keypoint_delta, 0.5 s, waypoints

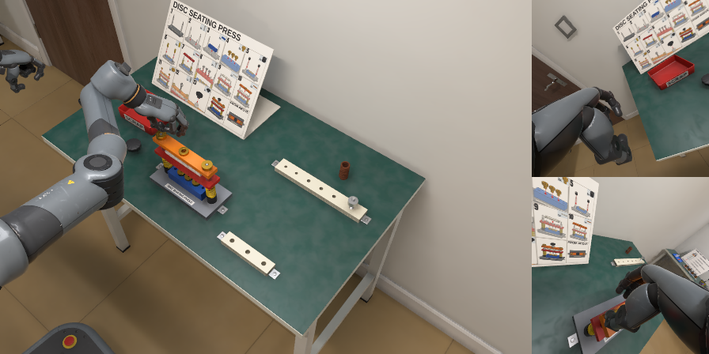R -268 1036 976, 0 100 1, 100 0 -4, 39, tips 25 23 122, 26 78 124, 6 78 124, -13 41 66. L -687 1019 1140, 1 100 0, -48 0 -88, 19, tips 17 -22 108, 26 -70 109, 6 -44 75, -13 -40 67. Base. Camera 1222, 0 79 62, 100 0 0

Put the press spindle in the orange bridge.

R491506496491500497506501498t491493501i500500500m500500500r500500500 L498499498500500501500500501t500500500i500500500m500500500r500500499 B499500501
